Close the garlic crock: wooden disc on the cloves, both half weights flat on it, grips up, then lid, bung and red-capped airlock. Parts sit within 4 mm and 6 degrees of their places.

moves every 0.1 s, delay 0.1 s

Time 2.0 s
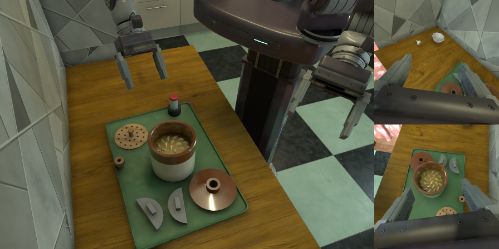C547 R471617402532573440420487441094e468508449 L559595343451549428415493553094e587499398

R501502501 L501502501
R500508501e500509500 L500508501e500509500
R500515501e501516501 L500515501e500516502
R501522501e500522500 L500522501e500522500
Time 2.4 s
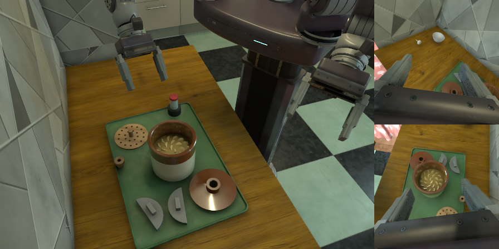C547 R471621402532573440420487441094e468512449 L559599343451549428415493553094e587503398

R501526501e497526497 L501526501e501526494
R501525501e498525498 L501525501e501525496
R500522500e500522500 L501522501e500523499
R500521500e501522500 L501521501e500522501
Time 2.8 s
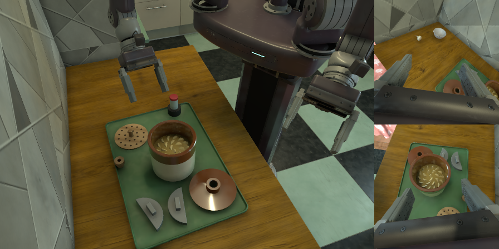C547 R471631402532573440420487441094e467522448 L559609343451549428415493553094e587513397

R501520501e501522500 L501521501e500522501
R501520501e500521500 L500521501e500522501
R500519501e500520500 L500519501e500520501
R500518501e501519501 L501518501e500519501
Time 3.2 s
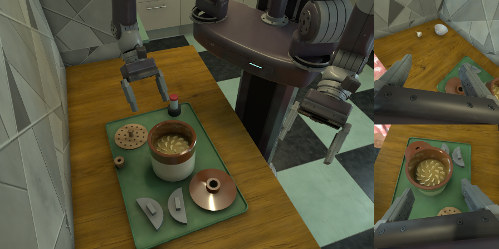C547 R471639402532573440420487441094e467529448 L559618343451549428415493553094e587520397

R500514501e504516503 L501514501e500516506
R501507501 L501507501e499509506
hold
hold
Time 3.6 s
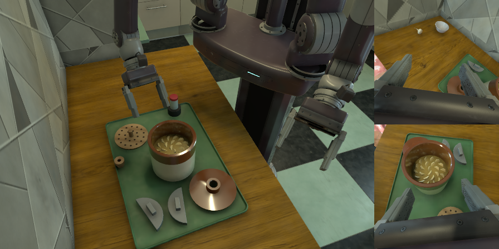C547 R471644402532573440420487442094e468535449 L559622343451549428415493553094e587527399

hold
hold
R494500505500503499460
R487500510500506499460
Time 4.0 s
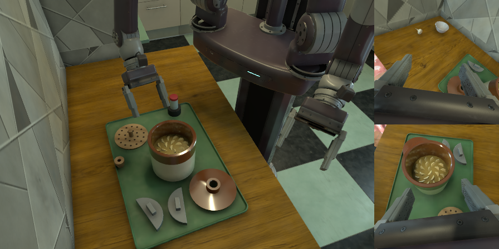C547 R470644402531573439419487443090e468536450 L559622343451549428415493553094e587527398

R480503516499510498460 L500499501
R475507519499514497479
R473513519499516496500
R474519518499518496500
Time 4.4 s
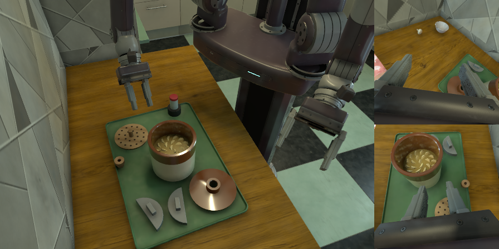C547 R462646408524572434411490456038e463537454 L559622343451549428415493553094e587527398

R477524516499518496500
R480527513499518496500
R483531510498519496500
R487534509498519497500
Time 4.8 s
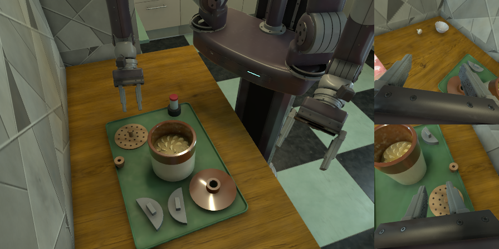C547 R451659415509568428401496484038e452550460 L559622343451549428415493553094e587527398

R490534507498517498500
R492532505498515498500
R494525504498512498500
R497517503499508499500
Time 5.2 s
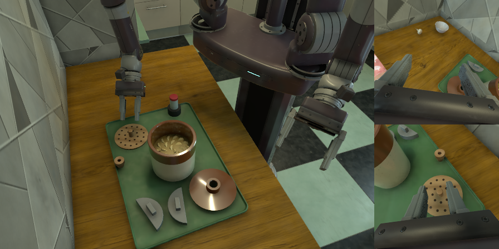C547 R448672417496566425400500506038e447565460 L559622343451549428415493553094e587527398

R500508501500504500500
R501502500
hold
hold
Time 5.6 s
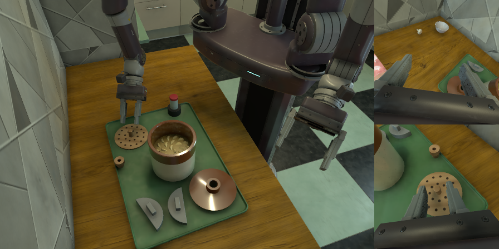C547 R447674417493566425400500509038e446567459 L559622343451549428415493553094e587527398

hold
hold
R501498500
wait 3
R501503496
R500507492
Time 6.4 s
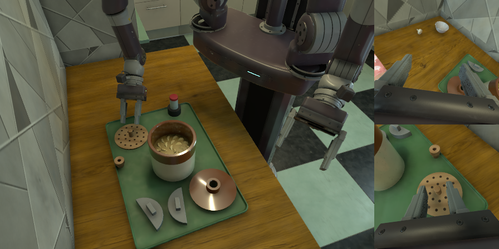C547 R447674417493566425400500509038e447567459 L559622343451549428415493553094e587527398

R500512489499501500500
R500516488
R501515492
R500511497
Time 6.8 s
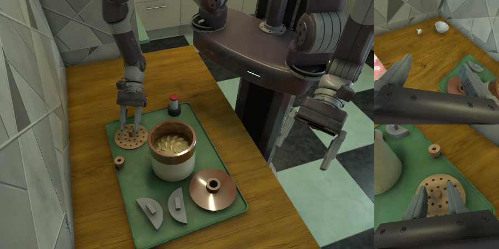C547 R447680412493566425401501510038e447574454 L559622343451549428415493553094e587527398

R500505500
hold
R501499501
R501499501500500500462
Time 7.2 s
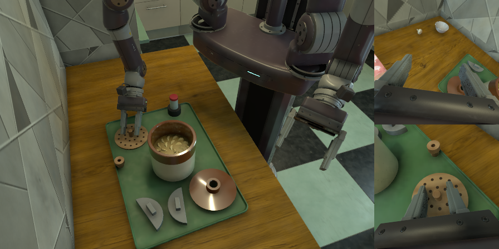C547 R447682412493565425401501510038e447576454 L559622343451549428415493553094e587527398

hold
hold
hold
hold
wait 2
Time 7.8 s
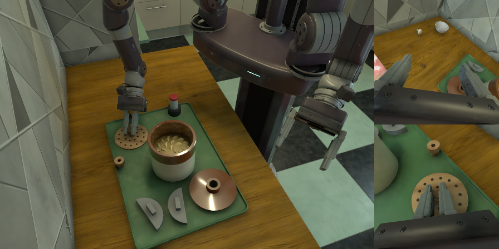C547 R447682412493566425401501510015e447576454 L559622343451549428415493553094e587527398

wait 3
R501491500
R501481500
R502468500
R504458499
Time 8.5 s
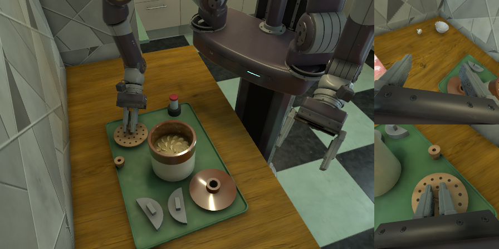C547 R447675412492566425401501511015e448568454 L559622343451549428415493553094e587527398

R507451496500499500500
R511448492
R516449488500498500500
R522453484499497500500
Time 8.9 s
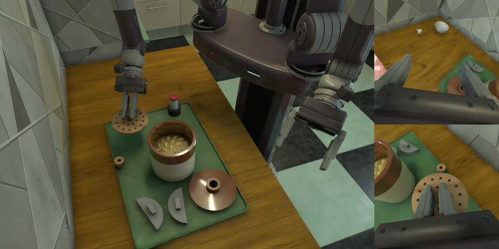C547 R450657409493566425400500510015e455552455 L559622343451549428415493553094e587527398

R529460478499497500500
R536468473499497500500
R541479469500496499500
R543489468500496499500
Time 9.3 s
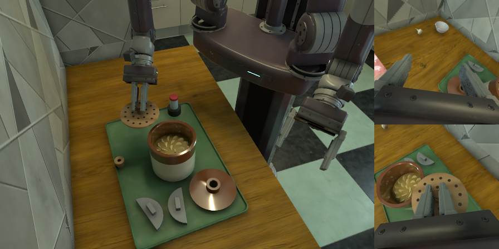C547 R463642400495566425400500506015e471536450 L559622343451549428415493553094e587527398

R541497469499496500500
R536502473499496500500
R527504480
R518504487
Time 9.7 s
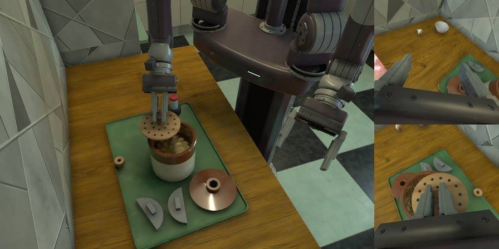C547 R480642386499566425400500501015e485535439 L559622343451549428415493553094e587527399

R509502494499499500500
hold
hold
hold
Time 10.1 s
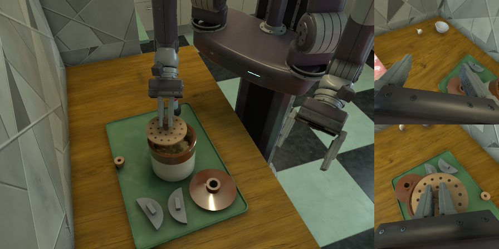C547 R482642384500565424400500500015e487536437 L559622343451549428415493553094e587527398

hold
hold
R500500502
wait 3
R506501498501500500500
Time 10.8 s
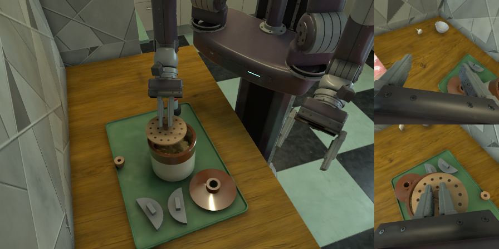C547 R482643385500565424400500500015e486536437 L559622343451549428415493553094e587527398

R511503494
R511508494500499500500
R507512497
R504514500
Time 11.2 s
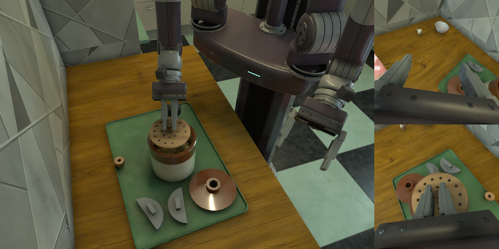C547 R485645383501566425400500499015e488539433 L559622343451549428415493553094e587527398

R501515501
R500519501
R500522501
R500521501
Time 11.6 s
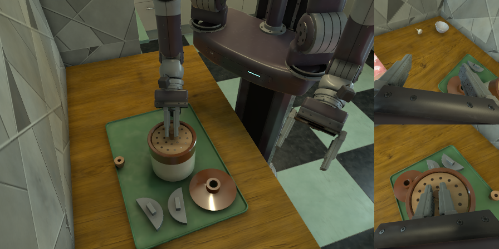C547 R486653382501566425400500499015e486547429 L559622343451549428415493553094e587527398

R500518501
R500513502
R500508502
hold
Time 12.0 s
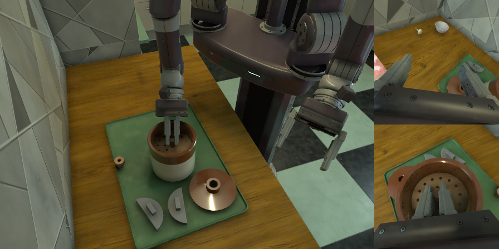C547 R486660382501566425400500499015e485553426 L559622343451549428415493553094e587527398

R500500501
hold
hold
R501499501501500500515e503499505 Le500500499
Re504498506
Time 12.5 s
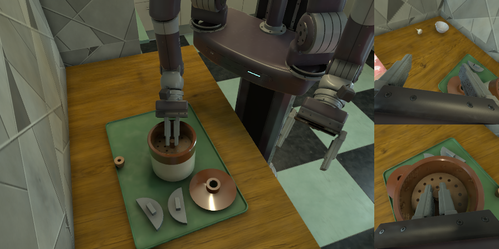C547 R486661382501566425400500499018e485553427 L559622343451549428415493553094e587527398

R500498501
hold
hold
hold
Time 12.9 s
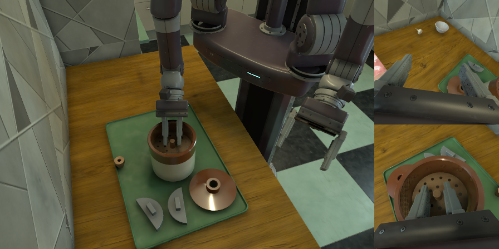C547 R486660383501566425400500499029e486553428 L559622343451549428415493553094e587527399

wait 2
R500491501
R500481501
R500472501
R500469499
